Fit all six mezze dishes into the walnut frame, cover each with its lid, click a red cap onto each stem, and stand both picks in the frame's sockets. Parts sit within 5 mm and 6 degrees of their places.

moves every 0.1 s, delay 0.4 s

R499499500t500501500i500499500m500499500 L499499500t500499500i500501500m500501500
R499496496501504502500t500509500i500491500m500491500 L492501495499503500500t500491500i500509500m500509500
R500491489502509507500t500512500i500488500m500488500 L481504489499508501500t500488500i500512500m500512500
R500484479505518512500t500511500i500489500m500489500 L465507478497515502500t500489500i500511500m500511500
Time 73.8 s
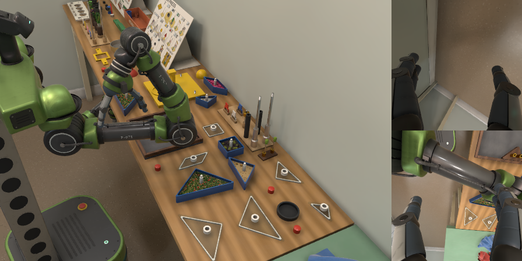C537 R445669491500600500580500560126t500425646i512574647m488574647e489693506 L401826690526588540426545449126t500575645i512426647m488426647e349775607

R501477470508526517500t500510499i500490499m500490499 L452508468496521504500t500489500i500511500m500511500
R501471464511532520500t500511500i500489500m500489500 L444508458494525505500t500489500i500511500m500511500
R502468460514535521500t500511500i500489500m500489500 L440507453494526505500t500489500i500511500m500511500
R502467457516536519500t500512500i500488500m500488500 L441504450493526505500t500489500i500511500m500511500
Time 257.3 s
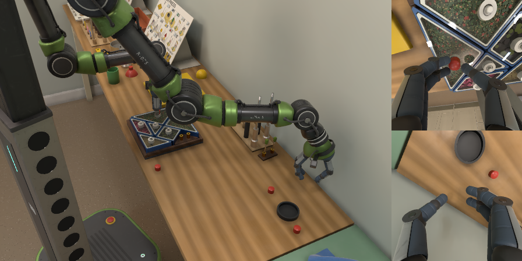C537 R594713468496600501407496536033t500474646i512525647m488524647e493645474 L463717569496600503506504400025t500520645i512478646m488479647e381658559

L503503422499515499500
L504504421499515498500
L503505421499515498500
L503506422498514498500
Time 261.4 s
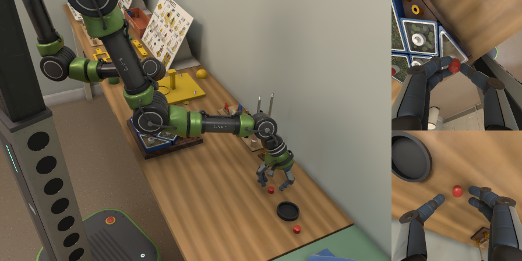C537 R567730475497600502410496543042t500470646i512529647m488529647e469656476 L460714527502600503464503407010t500513644i512484646m488486646e380658554

hold
hold
R498504500500501500500t500502500i500499500m500499500 L498502499500500502500
R498509500t500508498i500494499m500494499 L498505498500500503500
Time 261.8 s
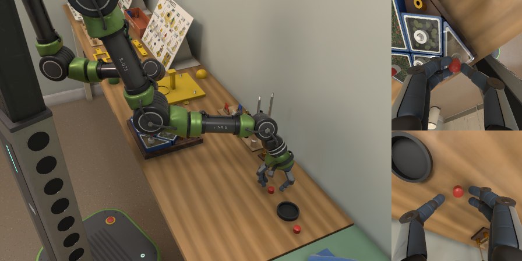C537 R568730475497600502410496543042t500470646i512529647m488529647e469655476 L460716529501600503464504407011t500513644i512484646m488486646e379658554

R498513501t500504500i500497500m500496500 L498507499500500503500
R498512501t500507498i500495499m500495499 L499507499
R498508501t500514496i500489498m500490498 L499508500
Rt500503500i500498500m500498500 L499508500
Rt500496502i500501501m500501501 L499509500
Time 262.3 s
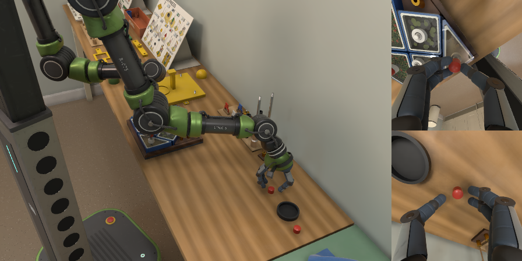C537 R567732475497600502410496544036t500474645i512526646m488526646e469655476 L459717529499600503464503407011t500513644i512484646m488486646e380658554

R499499500 L498508500
Rt500495501 L498506500
Lt500483493i500514494m500515494
Rm500501500 Lt500481491i500516493m500517493
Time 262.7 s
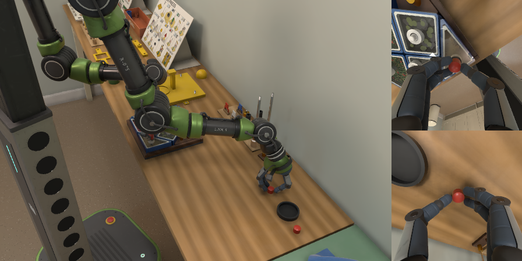C537 R567735475497600502410496544024t500480644i512521646m488521646e470655476 L459720529498600503464502407011t500513644i512484646m488486646e381658554

Lt500478489i500518492m500519492
Li500519492m500519491
Rt500504500i500496500m500496500 Lt500483492i500514494m500515494
Rt500505500i500495500m500495500 L499501500t500494498i500505499m500505499
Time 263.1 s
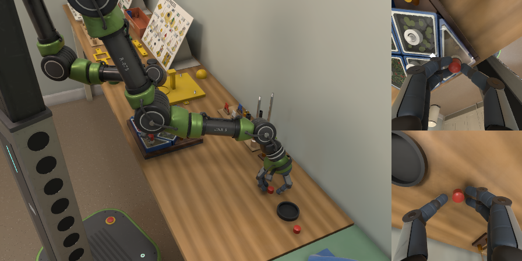C537 R567735475497600502410496544031t500475646i512523647m488523647e470655476 L459721529498600503464503407011t500513644i512484645m488487646e381658554

R498500500500499499500t500505500i500495500m500495500 L499499500t500501500i500499500m500499500
Rt500505500i500495500m500495500 Lt500502500i500498500m500498500
Rt500505500i500495500m500495500 L499497500t500503500i500497500m500497500
Rt500505500i500495500m500495500 L498487501499501500500t500504500i500496500m500496500
R499498500500501500500t500505500i500495500m500495500 L498476504499502499500t500514501i500486501m500485500
Rt500501500i500499500m500499500 L500471515499506496500i500489501
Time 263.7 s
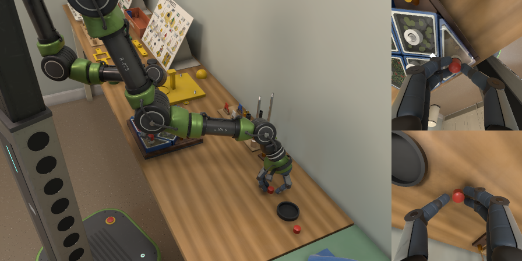C537 R567735475497600502410496544023t500479645i512519647m488520647e470655476 L459721529498600503464503407013t500514645i512483646m488486647e381658554

Rt500510496i500492497m500492497 L504475527500510492500i500493501m500490500
R499498500t500519490i500485493m500485493 L513486543502515486500m500497500
R499495500t500526486i500480490m500480490 L520496556504519481500
R499486500t500524487 L523502566508523479500
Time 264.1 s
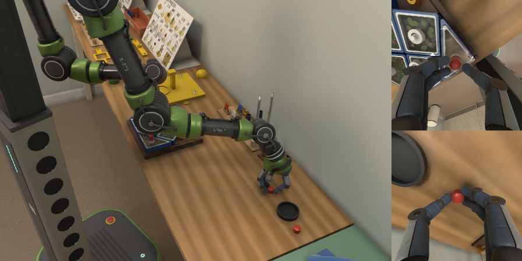C537 R567735475497600502410497544015t500483646i512515647m488516647e470655476 L459716529499600503463502407030t500523645i512475646m488477647e380658554

R498474500t500523488i500480491m500480491 L520504570512526480500
R497458501 L514504572516530484500
R494447503 L508503572519532488500
R483451511 L501502571520534493500
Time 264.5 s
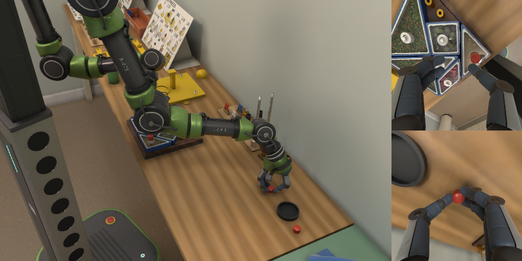C537 R567735475497600502410497544011t500486644i512514646m488514646e469655476 L465712544517599503448511415042t500530645i512471647m488471647e378659556

R471463521 L494502569521535497500
R457479531 L488502567520536502500
R447490538 L483501565520536506500
R441496542 L477500563518536511500
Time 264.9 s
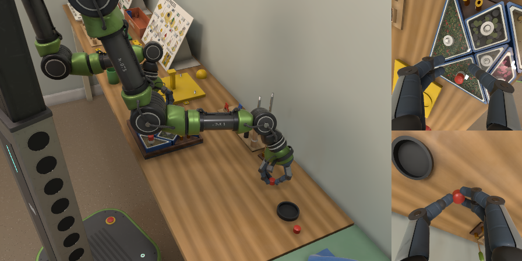C537 R566721476498600502410497544010t500487644i512514646m488514646e465657476 L471713569537592510427536442042t500530645i512471647m488471647e378659557

R439498544 L471500561515535515500
R440498544 L464499560511534519500
R440498544 L458499558507533522500
R440499544 L452498556501531525500
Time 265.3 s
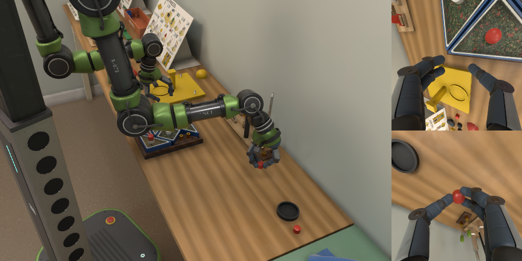C537 R552713486498600501410497544010t500487644i512514646m488514646e450659476 L467714592541590513410542487042t500530645i512471647m488471647e379658559

R439499544 L450498553496530525500
R439499543 L460499556495530521500
R439499543 L473500560496531514500
R440499544t500522489i500479490 L488501567498534507500
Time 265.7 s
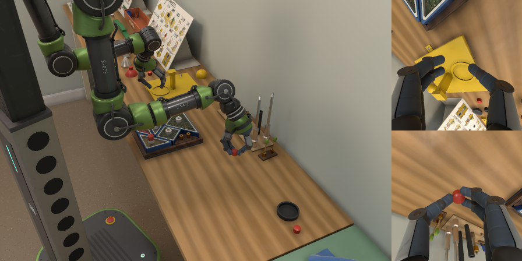C537 R531712502498600501410498544010t500487644i512514646m488514646e438659471 L455714613525596510407522529042t500530645i512471647m488471647e381658562

R440499544 L497501572500537503500
R440499544501500502500 L503501576501538501500
R440499544 L505501576502539500500
R442500543 L507503574502537500500
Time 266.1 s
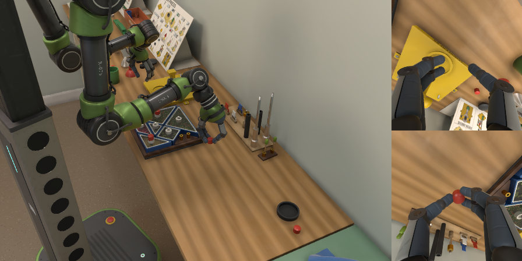C537 R511712517498600501410498544010t500487644i512514646m488514646e434658463 L441714632505600498420505560042t500530645i512471647m488471647e386656570

R446504539 L508508569502535499500
R457510530 L507521553501526499500
R471514521 L505534534501518499500
R485512510 L503538516
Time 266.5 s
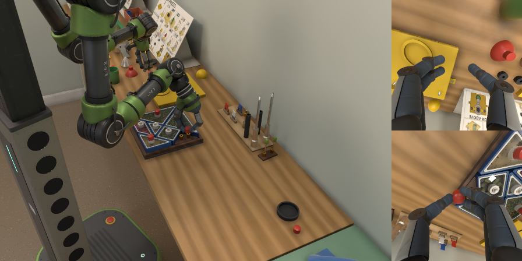C537 R491712532498600501410498544010t500487644i512514646m488514646e438658462 L442714657501600496454505589042t500530645i512471647m488471647e392652582

R494507504 L502534505
R498502500 L502521500
hold
hold
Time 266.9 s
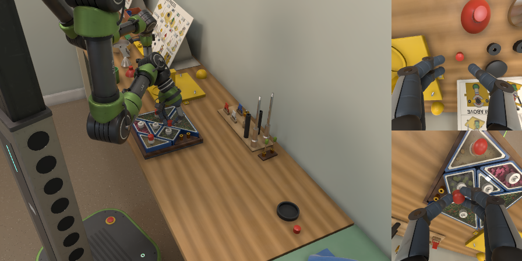C537 R478714541498600501410497544010t500487644i512514646m488514646e441658464 L444721674500600495481505598042t500530645i512471647m488471647e396648591

L500500499
hold
hold
hold
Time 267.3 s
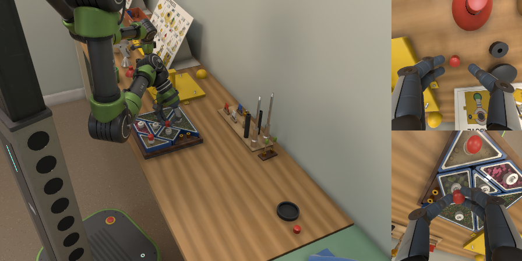C537 R476716543497600502410496544010t500487644i512514646m488514646e442659465 L444730676501600496484504599042t500530645i512471647m488471647e398645595

R500500499
hold
R500500498 L500499498
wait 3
R501503499503500502500t500521490m500479491 L500504498501501500500t500496500i500505500m500504500
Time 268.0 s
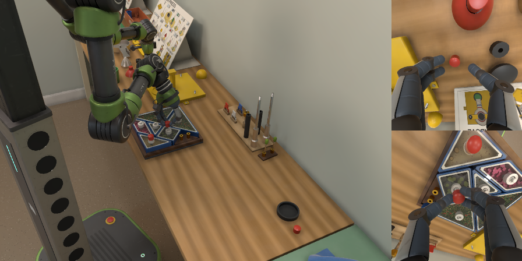C537 R476716543497600502410496544010t500487644i512514646m488514646e442659465 L444730676501600496484504599042t500530645i512471647m488471647e398645595

R501506498505500504500 L500509498t500496499i500503499m500503499
R501507498505500504500 L499512497t500488497i500509498m500509498
R501505499 L499512498t500498500i500502500m500502500
R500504499 Lt500492498i500507499m500507499
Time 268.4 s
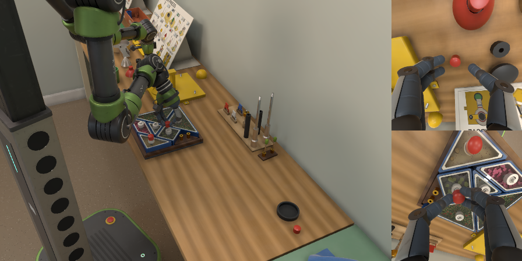C537 R476716542497600502410496544010t500487644i512514646m488514646e442659465 L445730676501600496484504599042t500530645i512471647m488471647e398645594

R500505499 Lt500504502i500499501m500499501
R499506499 L500500500t500503501
R500508499
R500508499
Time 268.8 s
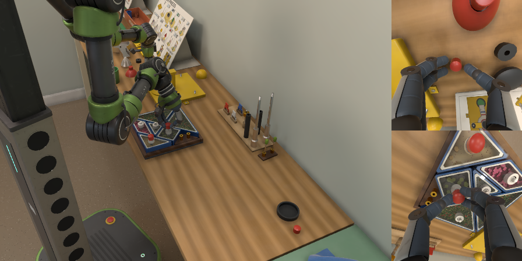C537 R477718542493600507411491544010t500486644i512514646m488514646e441658463 L445734675501600497485503599028t500522644i512477646m488477646e399645595

R500508499
R500506499
hold
hold
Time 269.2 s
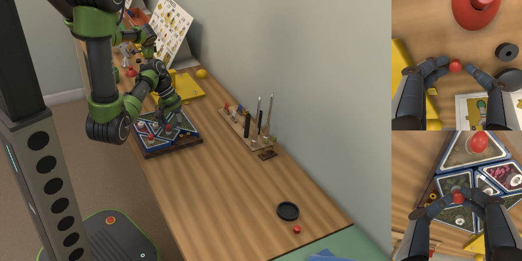C537 R477721542493600507411490544010t500486644i512514646m488514646e441658463 L445735675501600497485503599031t500525645i512477647m488477646e399644596

R500504499
hold
Rt500516493i500484493m500484493 Lt500496500i500504500m500504500
R500502499t500506498i500494498m500494498 L500500499500499501500i500505500
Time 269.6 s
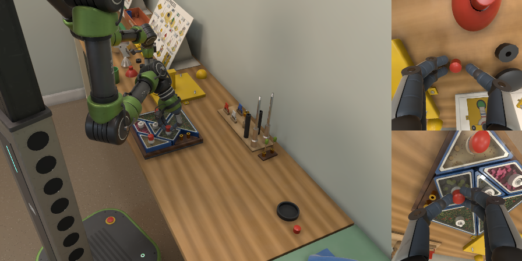C537 R477722542493600507411490544010t500486644i512514646m488514646e441658463 L444735675501600497485503599031t500525645i512477647m488476646e399644596

R500500499t500499500i500501500m500501500 L501500499t500496500i500505500m500504500
Rt500498500i500502500m500502500 L501500500t500496500i500505500m500504500
R500498499t500497500i500503500m500503500 Lt500496500i500505500m500504500
R500489498t500496500i500504500m500503500 Lt500496500i500505500m500504500
R503477495t500486501i500513500m500513500 Lt500496500i500505500m500504500
R511471487t500488501i500514500 Lt500501500i500501500m500504500
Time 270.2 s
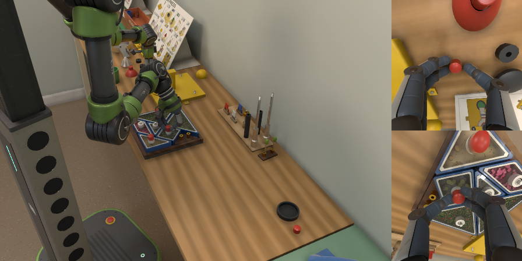C537 R477722542493600507411490544014t500485644i512516646m488516647e441658463 L445735675500600497484503599023t500521645i512481647m488480646e400644596

R521473476i500509500m500509500 Lt500501500m500504500
R533483464499501500500t500496500i500503500 L499498498m500505500
R543492454 L500495499t500495498i500504498m500502499
R549499448499501499500 L500484499t500485494i500511496m500508496
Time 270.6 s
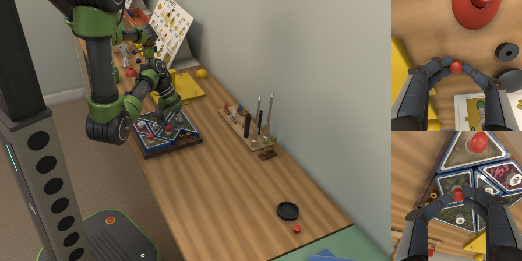C537 R477718542493600507411490544024t500480645i512521646m488520647e440658463 L445735675500600497484503599016t500517645i512485647m488484646e400644596

R551501445499501498500 L500471499t500480491i500515494m500512494
R551501445499501498500 L500454496t500482492m500513494
R551501445499501498500 L502442491t500484493i500515494
R551502445499501498500 L507444476t500482492i500517493m500515493
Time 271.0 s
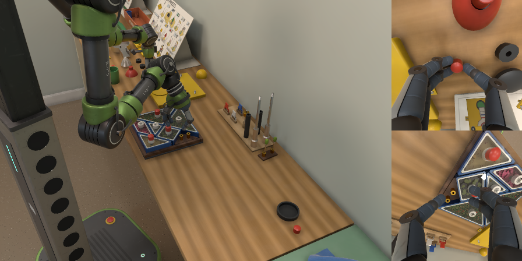C537 R489711529492599506411490544042t500470645i512529646m488529647e434657458 L445734675500600497484503599015t500518645i512486646m488487647e400644596

R552502445499502498500 L514453459t500480491i500519492m500517493
R552502445498502498500 L520464443t500478489i500521491m500518492
R553502445 L523471434
R552502445498501498500 L524476429499500500500
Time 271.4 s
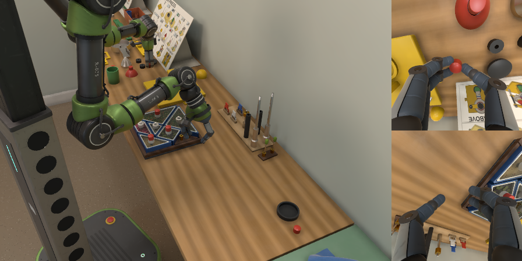C537 R504712513492600506411491545042t500470645i512529646m488529647e428657460 L445722675500600497484503599011t500515644i512486646m488487646e397647591

R552502445 L524480428
R552501445499501498500 L524488427
R552501445499501498500 L525497427
R552501445498502498500 L525504426
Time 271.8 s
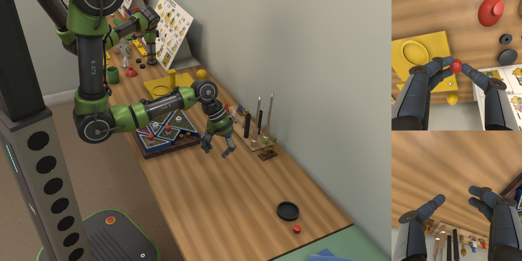C537 R524713492493600505412492547042t500470645i512529646m488529647e432658470 L452706655500600498484502599011t500515644i512487646m488488646e393653577

R552501446 L526508426
R552501446 L525509426
R552501446499501499500 L525509426
R551501446 L524509427
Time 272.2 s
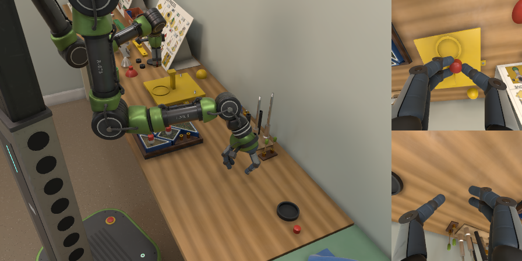C537 R540713476494600505413493548042t500470645i512529646m488529647e442659474 L459702634500600497484503599011t500515644i512487646m488488646e391655570

R550501446498501498500 L524510427
R548503448 L525510427
R544507453498501498500 L525509427
R533521465499501499500 L524510429
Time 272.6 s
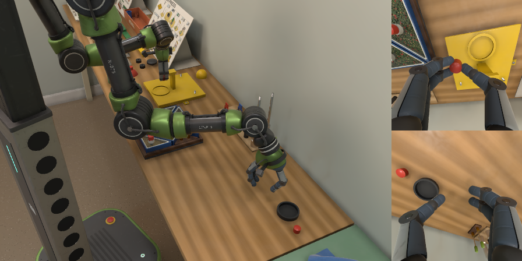C537 R560715455495600504413494550042t500470645i512529646m488529647e464657471 L470706605500600497484503599011t500515644i512487646m488488646e391656562

R521534478 L521513434
R509538490 L516517449
R502533497 L510519467
R499520501 L504514484
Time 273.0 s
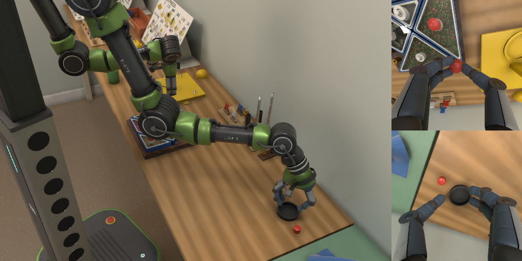C537 R575716439496600502414495550042t500470645i512529646m488529647e478652466 L478709583500600498484502599011t500515644i512487646m488488646e394656558

Lt500481492i500519491m500516493
L500501498t500486495i500516493m500512495
hold
hold
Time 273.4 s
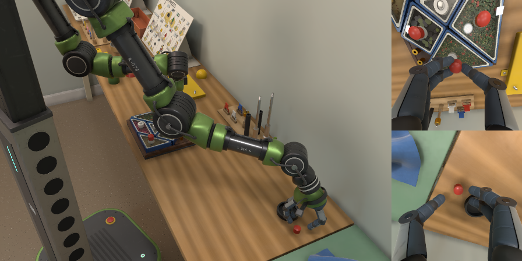C537 R581729433496600502414495551042t500470645i512529646m488529647e488647462 L484715563500600497484503599011t500515644i512487646m488488646e401653553

hold
hold
L498500501
R498498501
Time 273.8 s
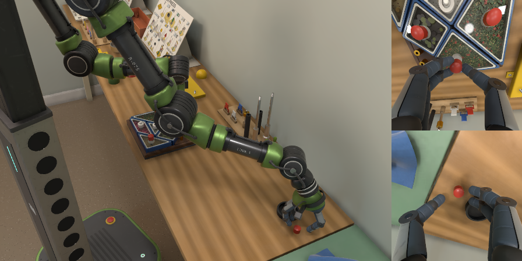C537 R581730434497600502414496551042t500470645i512529646m488529647e488647462 L485716562500600497484503599011t500516644i512487646m488488646e401653553

hold
L498499500
hold
hold
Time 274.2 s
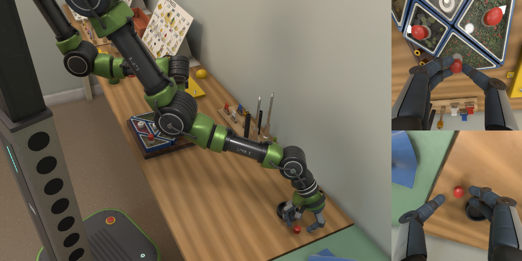C537 R581730434497600502414496551042t500470645i512529646m488529647e488647462 L485716562500600497484503599011t500516644i512487646m488488646e401653553

R498504500500501499500t500504500i500496500m500495500 L499502500498501497500
R497509501 L499505500497500496500
R497512501t500504500i500496500 L499508501497500496500
R498512501 L499508501
R499508500t500507498i500494499m500494498 L499509500
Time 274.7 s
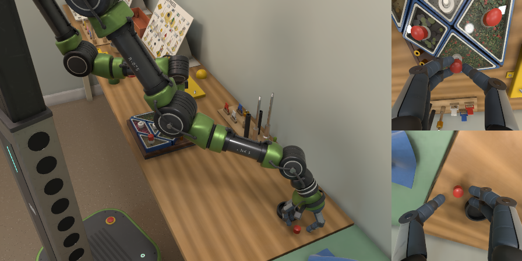C537 R581731434497600502414496551041t500471645i512529646m488529647e488647463 L485716562501600496484504599011t500516644i512487646m488488646e401653553

Rt500501500i500499500m500498500 L499509500
Rt500505499i500496499m500495499 L499509500
Rt500497501i500501501m500502501 L498508500
hold
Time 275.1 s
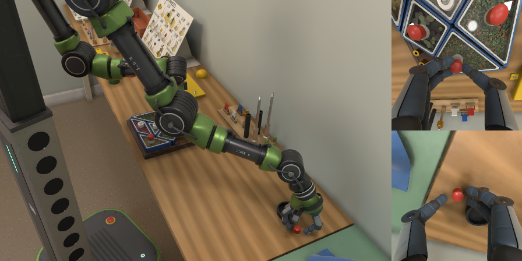C537 R580735434497600502414497552033t500475645i512525646m488524647e488647462 L485719563504600494484507598011t500516644i512487646m488488646e399654554

Rt500497501m500503501 L498504500t500482492i500517492m500514494
Ri500501500 Lt500480491i500519491m500516493
Lt500478489i500520490m500517492
Lt500478490
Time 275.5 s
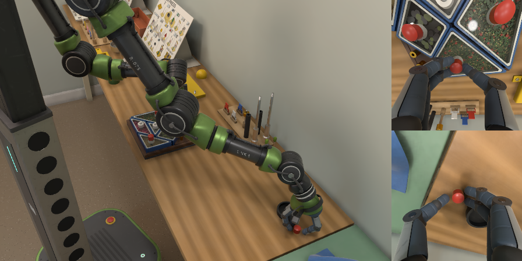C537 R580735434497600502414497552029t500476645i512523646m488522646e489646462 L485721562504600494484507598011t500516644i512487646m488488645e399654554

Rt500504500i500496500m500495500 Lt500483493i500516493m500513494
Ri500495500 L498501500t500494498i500506498m500505498
Rt500505500m500495500 L498499500500501500500t500501500i500499500m500499500
Rt500505500i500495500m500494500 Lt500502500i500498500m500498500
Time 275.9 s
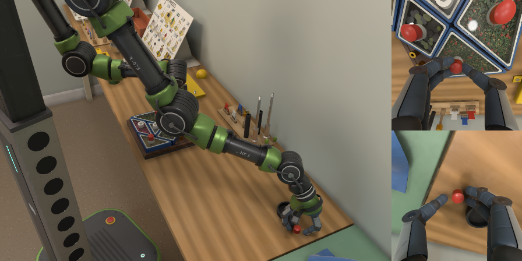C537 R581735434497600502414497552031t500475645i512524647m488523647e489646462 L485722563504600494484507598011t500515644i512487645m488488645e400654554

Rt500504500i500495500m500495500 L498497500t500503500i500497500m500497500
Rt500505500i500495500m500494500 L498487501t500504500i500496500m500496500
Rt500505500i500495500m500494500 L496475504t500513501i500486501m500485501
Rt500499500i500495500m500497500 L488470515t500511501m500486501
Rt500509496i500493497m500492496 L479473527t500508501m500490501
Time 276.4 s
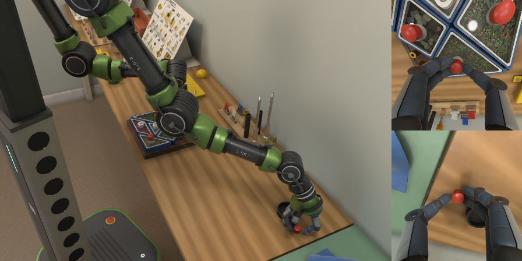C537 R581735434497600502414497552019t500481645i512518647m488517647e489647462 L485721562504600494485507599015t500518644i512485646m488486646e399654554

R498498500t500519491i500486494m500486493 L469482543i500496500m500496500
R498495500t500527486i500482491m500481490 L461491554501501501500
R499485500t500525487 L456497560
R498473500i500481491m500481491 L455499562
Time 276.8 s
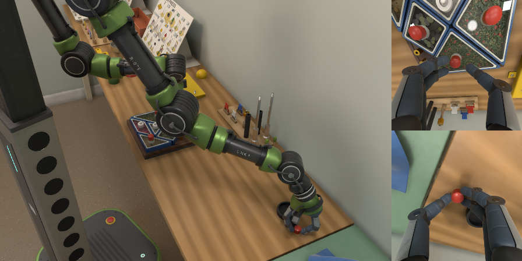C537 R581735434497600502414497552015t500483646i512515647m488514648e489647462 L484715564504600494485507599035t500527645i512475647m488475646e397655554

R497457501t500523489 L455500562501501500500
R494447504500501500500 L455500562
R485451514500502500500 L455500562501502500500
R474464525500504501500 L455500562
